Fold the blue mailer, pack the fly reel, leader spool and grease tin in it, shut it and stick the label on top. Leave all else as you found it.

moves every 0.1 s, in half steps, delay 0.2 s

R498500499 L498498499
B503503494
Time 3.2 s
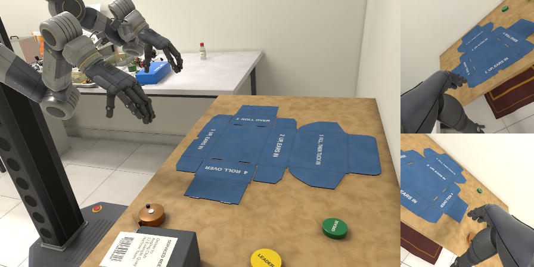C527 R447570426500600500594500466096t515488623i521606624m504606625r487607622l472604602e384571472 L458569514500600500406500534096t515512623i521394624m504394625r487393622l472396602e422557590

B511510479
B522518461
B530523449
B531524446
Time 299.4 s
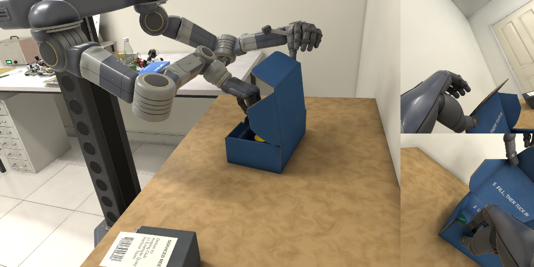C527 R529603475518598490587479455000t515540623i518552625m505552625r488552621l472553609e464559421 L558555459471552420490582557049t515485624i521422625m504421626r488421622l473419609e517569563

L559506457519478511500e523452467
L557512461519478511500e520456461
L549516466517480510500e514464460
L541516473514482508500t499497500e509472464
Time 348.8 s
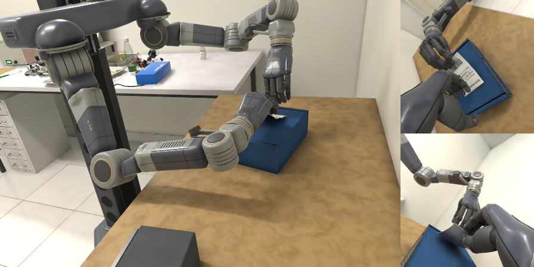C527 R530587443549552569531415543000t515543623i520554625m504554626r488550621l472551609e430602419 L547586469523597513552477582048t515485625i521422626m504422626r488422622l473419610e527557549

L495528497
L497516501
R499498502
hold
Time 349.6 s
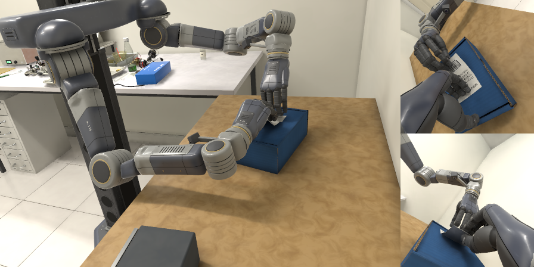C527 R529590442549553569531415543000t515543623i520553625m503554626r488550621l472551609e429603419 L545593466523597512552477583047t515485625i521423625m504422626r488422622l473419610e526560548

R500496500 Li501498500
hold
hold
hold
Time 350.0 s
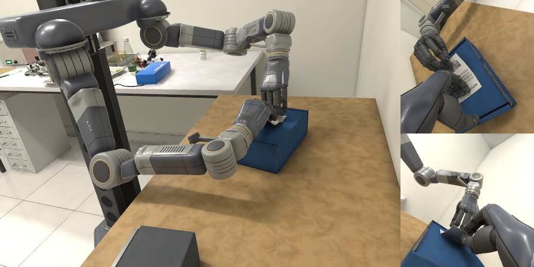C527 R529590442549553569531415543000t514543623i520553625m504554625r488550621l472551609e430603419 L545593466523597512552478583047t515485625i521423625m504422626r488422622l473419610e526560548

R499500502 L493494496
L488488489503500499500
R499502502 L484494479
R498502503 L482506478i499500500
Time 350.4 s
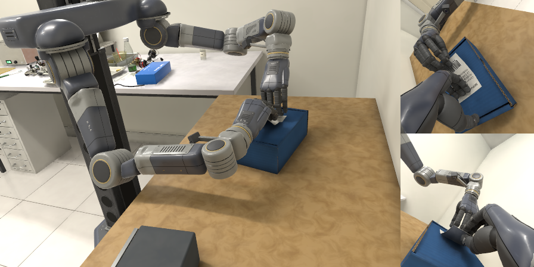C527 R530590442549553569531415543000t514543623i520553625m504554625r488550621l472551609e430603419 L545593466523597513552477583048t515485625i521422625m504422626r488422622l473419610e526560548

L487512486i499501500
L495510497
hold
Rt502511496m500495498 Li500497501
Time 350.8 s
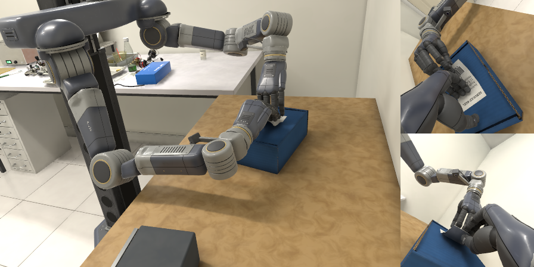C527 R530590442549553569531415543000t514543623i520553625m504554625r488550621l472551609e430603420 L542593461523596513552477582047t515485625i521424625m504422626r488422622l473419610e526560544

Li501496501
Li501495501
R499498502t501508497i500495498m500496499
R498496499t500503499i500498499m500499499 Li501494501
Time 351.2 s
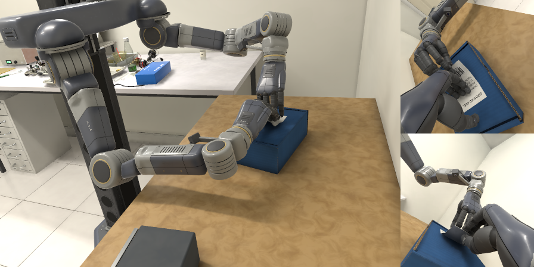C527 R530590442549553569531415543000t514543623i520553625m504555625r488550621l472551609e430603420 L541594461523597513552477582046t515485625i521425625m504422626r488422622l473419609e526560544

R497496498t500499500i500501500m500501500r500501500l500501500 Li500493501
R497496498t500498500i500502500m500502500r500503500l500503500
Rt500497500i500503500m500503500r500504500l500504500 Lt500499500i500493501
Rt500496500i500505500m500505500r500505500l500505500 L501508503i501492501
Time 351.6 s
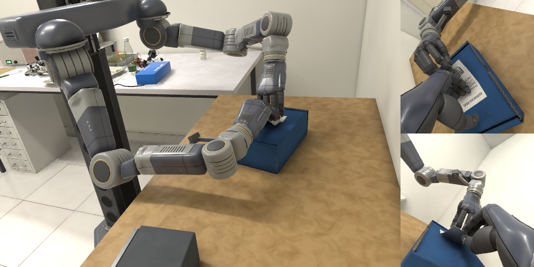C527 R529590442549553569531415543000t514542623i521554625m504555626r488550621l472551609e430603419 L541594461523597512552477583046t515485625i521425625m504422626r488422622l473419610e526560544

Rt501492500i500507500m500506499r500509501l500509500
Rt501491501m500505500r500508501l500507500
Rt502491500r500506501l500506500 Li500491501
Rt502494500l500505500
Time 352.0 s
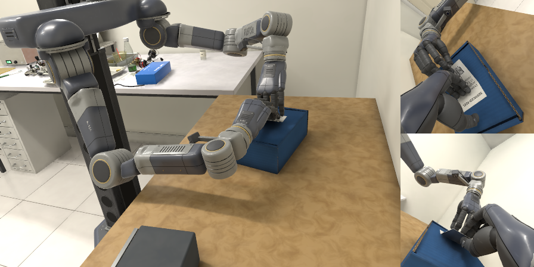C527 R529590442549553569531415543008t514536624i521559625m504560625r488557621l472557609e430603419 L542593461522597512552477583046t515484625i521424625m504422626r488422622l473419610e526560544

R496498495t502496500
R492498491t502499501 Li500490500
R491498488
R490496485t501502500
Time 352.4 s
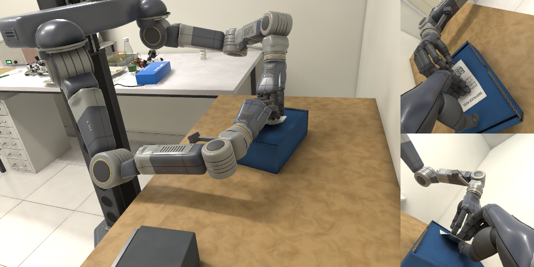C527 R529590442549553569531415543020t514527624i521562625m504563625r488563622l472564609e430603419 L542593461522597512552477583046t515484625i521424626m504422626r488422622l473419610e526560544

R488496484t500503500 Li501493500
R486496480t500503499
R483492477t499503499 Li501498501
R483490474t499503499 Li501502501
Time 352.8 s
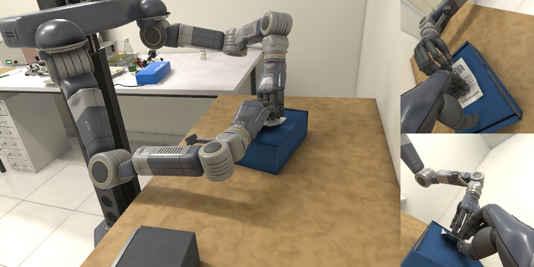C527 R527590440549553569531415543020t517527625i521562625m504563626r488563622l472565609e429603419 L541593461522597512552478583049t515484625i521417625m504422626r488422622l473419610e526560544

R486490480 Li501507501
R492492486 Li501511501
Rt499501500 Li501513500
Li501513500
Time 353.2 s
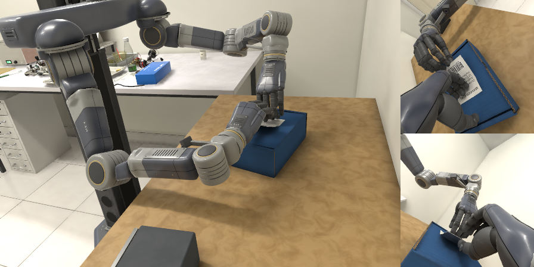C527 R525589436549552569531415543018t516530624i521562625m504563626r488563622l472565609e427603418 L541593461522597511552479583053t515484625i521410625m504422626r488422622l473419609e526560544

Li500511500
Li500508500
R500500504
hold
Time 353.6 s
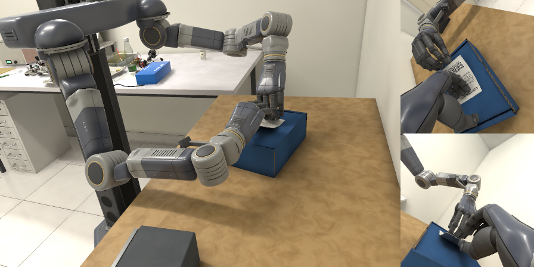C527 R524588435549553569531415543016t515531624i521562625m504563626r488563622l472565609e427602418 L541593461522597512552478583047t515484625i521422626m504422626r488422622l473419610e526561544

hold
Li500500499
hold
Li500498500
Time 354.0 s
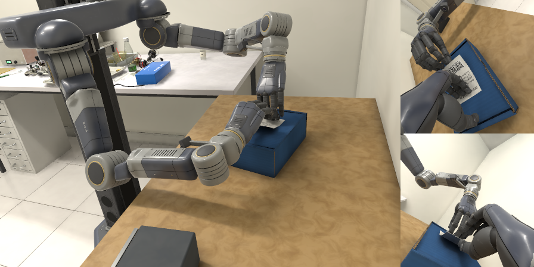C527 R524588435549553569531415543016t515531624i521562625m504563626r488563622l472565609e427603418 L541594461522597512552478583045t515484625i521426625m504422626r488422622l473419610e526561544

hold
L502510505i500497501
R498500499 L502512505
R496502495 Li500496501
